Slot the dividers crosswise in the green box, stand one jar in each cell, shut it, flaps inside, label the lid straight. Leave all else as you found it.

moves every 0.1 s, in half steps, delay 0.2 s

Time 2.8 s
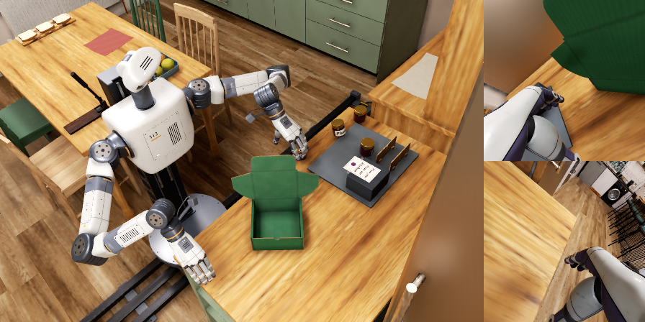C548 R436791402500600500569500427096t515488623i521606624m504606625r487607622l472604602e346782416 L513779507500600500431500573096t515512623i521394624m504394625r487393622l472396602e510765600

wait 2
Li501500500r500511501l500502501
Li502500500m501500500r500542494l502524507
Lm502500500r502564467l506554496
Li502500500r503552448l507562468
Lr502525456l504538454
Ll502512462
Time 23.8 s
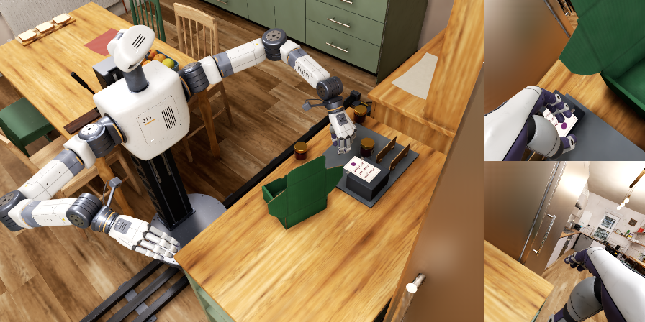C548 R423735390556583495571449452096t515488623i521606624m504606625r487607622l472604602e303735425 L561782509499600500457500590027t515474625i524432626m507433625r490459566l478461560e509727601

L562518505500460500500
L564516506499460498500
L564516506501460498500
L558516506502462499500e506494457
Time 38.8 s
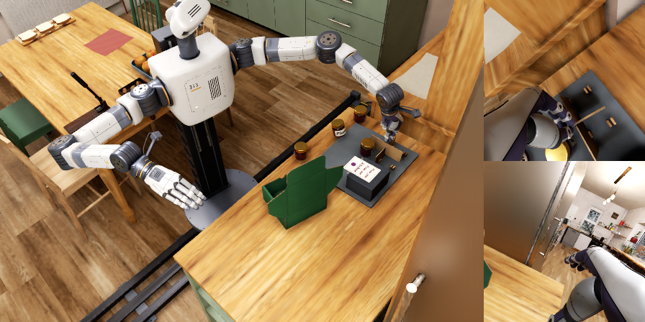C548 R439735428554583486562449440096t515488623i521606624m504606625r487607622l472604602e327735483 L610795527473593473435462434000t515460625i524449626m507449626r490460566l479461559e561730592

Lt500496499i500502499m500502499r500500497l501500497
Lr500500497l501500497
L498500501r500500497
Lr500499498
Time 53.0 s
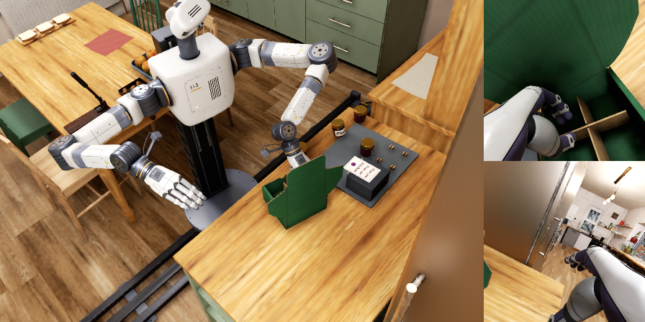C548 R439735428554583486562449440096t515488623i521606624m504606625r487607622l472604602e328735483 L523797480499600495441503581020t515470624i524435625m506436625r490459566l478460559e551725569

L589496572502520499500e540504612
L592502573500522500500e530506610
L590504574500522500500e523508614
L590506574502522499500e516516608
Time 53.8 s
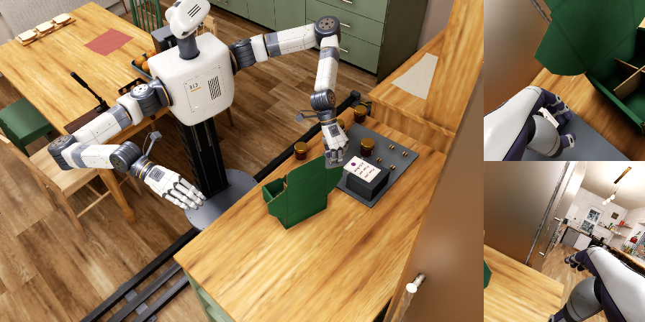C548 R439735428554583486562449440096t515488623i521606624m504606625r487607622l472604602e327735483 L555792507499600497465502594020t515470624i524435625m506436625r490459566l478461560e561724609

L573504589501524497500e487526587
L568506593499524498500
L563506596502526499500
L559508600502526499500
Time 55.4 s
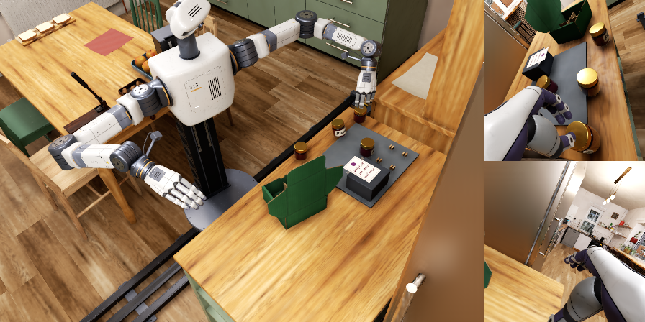C548 R439735428554583486562449440096t515488623i521606624m504606625r487607622l472604602e328735483 L595796585500600499529501596020t515470624i524435625m506436625r490459566l478461560e545744661

hold
Lt500501501i500498501
Lt500510502i499488503m499507496
Lt500524502i496474502m499518477
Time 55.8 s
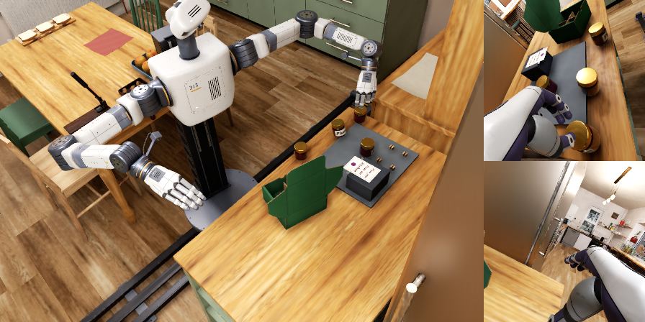C548 R439735428554583486562449440096t515488623i521606624m504606625r487607622l472604602e328735483 L595796585500600500529500596020t515470624i524435625m506436625r490459566l478461560e545743660

Lt500535500i493466499m499520461
Lt500532497i494472496m502512458
Li495484496m501501474
Lm500500488
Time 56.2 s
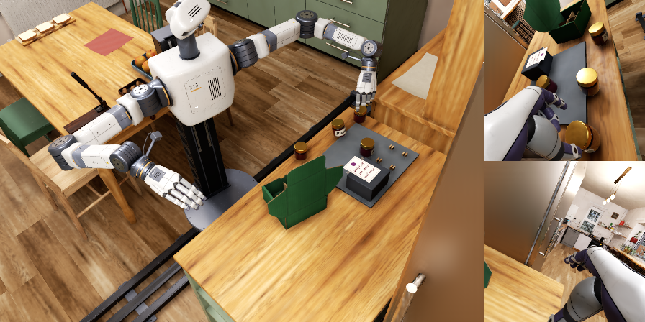C548 R439735428554583486562449440096t515488623i521606624m504606625r487607622l472604602e328735483 L595796584500600500529500596053t515498626i519404627m506456594r490459566l478461560e545743660

Lm500500496
hold
Lt500498500i499501500
L501506502t500484501i499511501
L504514503
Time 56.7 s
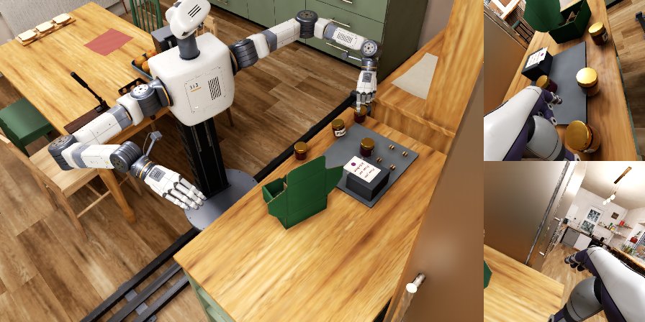C548 R439735428554583486562449440096t515488623i521606624m504606625r487607622l472604602e328735483 L595796585500600500529500596071t515512623i515395624m506456575r490459566l478461560e545743660

L504522504t500487501i500514501
L506528504t500496501i500507501m500500499r500500499
L504534503t500497500i500506500r500501500
L502540499t500493500i500504501r500500499
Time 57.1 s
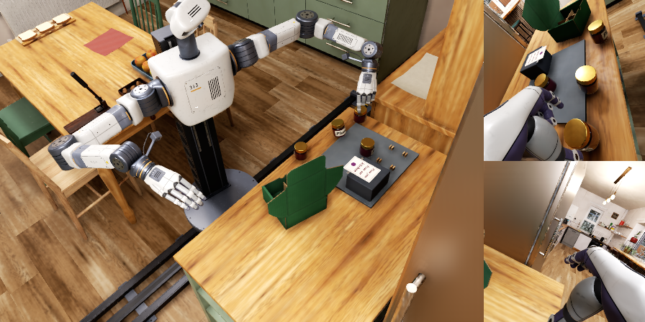C548 R439735428554583486562449440096t515488623i521606624m504606625r487607622l472604602e328735483 L595799585500600500529500596050t515496624i515407625m506456575r490459566l478461560e545743660

L500534500t501488499i501508500m500500497r500500497l501499498
Lt500501500i501500500m500500501r501500500l501500500
Lt500498500i500505500m500501500r501500500l501500500
Lt500507500i500496500m500500502r500500502l500500501
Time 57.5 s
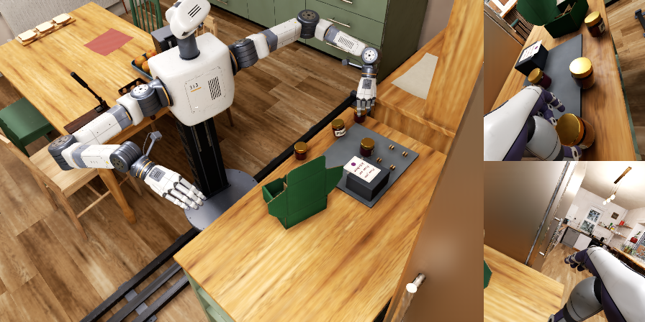C548 R439735428554583486562449440096t515488623i521606624m504606625r487607622l472604602e328735483 L596806585500600500529500596039t515489625i515414626m506456573r490460565l478461559e546743659

L500500500t500504500
Lt500495500i500505500
Lt500489500i500509500
Li500509500
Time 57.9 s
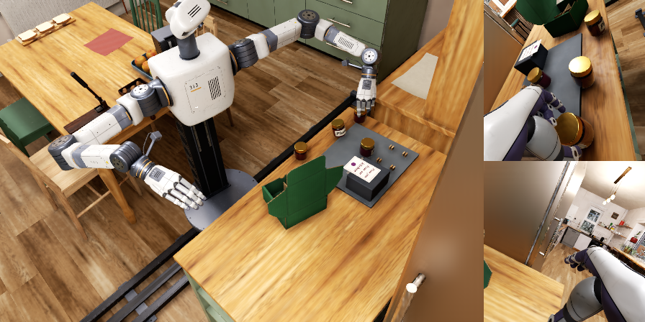C548 R439735428554583486562449440096t515488623i521606624m504606625r487607622l472604602e328735483 L596806585500600500529500596042t515492625i515414626m506456574r490460566l479461559e546743659

Lt500499500i500500499
Lt500497499i500506499m500500499r500500499
Lt501491499i501511499m500500497r500500497l500500497
L500494500t501487498i501515498l501500497
L500474500m500500497r500500497
L497450495t500484498i501515498m500500497r500500497l501499497
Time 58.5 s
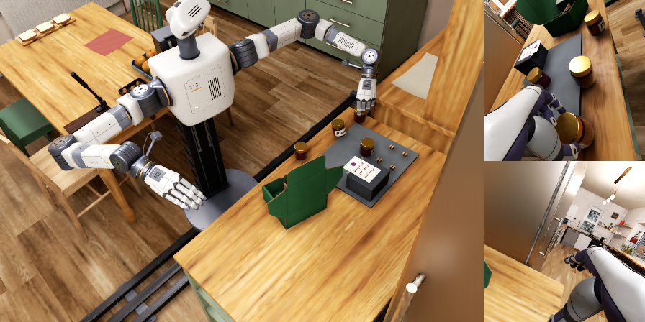C548 R439735428554583486562449440096t515488623i521606624m504606625r487607622l472604602e328735483 L596806585500600500529500596034t515487624i515420625m506456573r490460565l479461559e546743659

L489436470m500500497
L478436442m500500497r500500497
L468450413t501484498m500500497r500500497l500500498
L464468400
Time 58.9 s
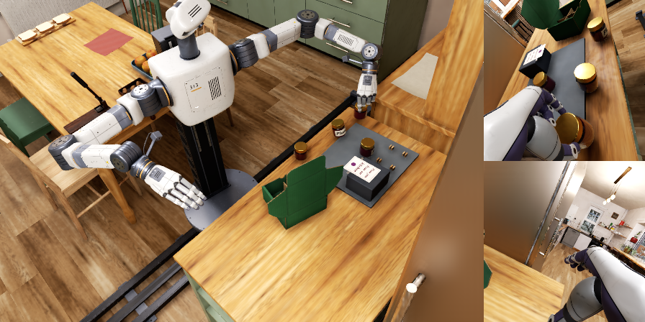C548 R439735428554583486562449440096t515488623i521606624m504606625r487607622l472604602e328735483 L595799584500600500528500596033t515486624i515421625m506456569r490460561l479460555e546743659

L463478393m500500497r500499497l500500498
L460476392
L457476394i502515498m500500497l500499498
L453476396e526468440
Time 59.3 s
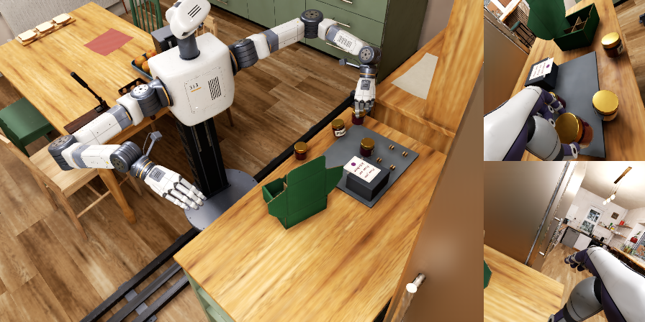C548 R439735428554583486562449440096t515488623i521606624m504606625r487607622l472604602e328735483 L588791564500600500529500596033t515486624i515421625m506456566r490460558l479460553e551739652

L449478400m500499498r499499499l500499499e524466439
L443476403e521466438
L435478409e517472440
L430476412e515472439
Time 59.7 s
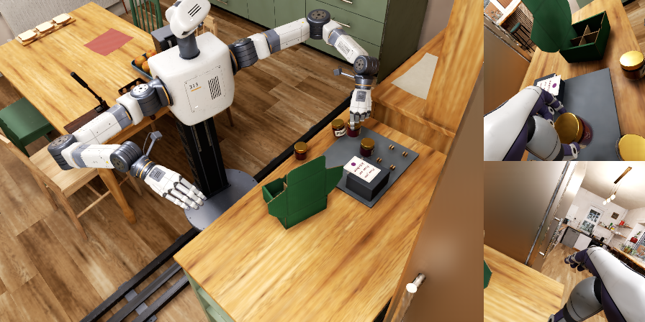C548 R439735428554583486562449440096t515488623i521606624m504606625r487607622l472604602e327735483 L579786543500600500529500596033t515486624i516421626m506456563r490459557l478459551e557732639

L424476415e512470438
L423478420e509472437
L418478424e507472437
L414480429e503470434
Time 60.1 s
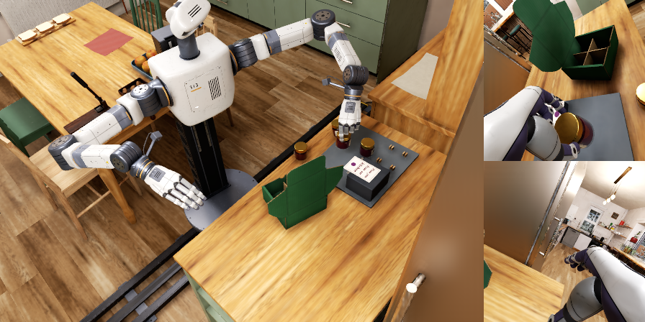C548 R439735428554583486562449440096t515488623i521606624m504606625r487607622l472604602e328735483 L565782525500600500529500596033t515486624i516421626m506455563r490458556l478459551e560727627

L407480430e499464429
L406480432e495462431
L406480432500502500500e491460427
L407480434e486462422
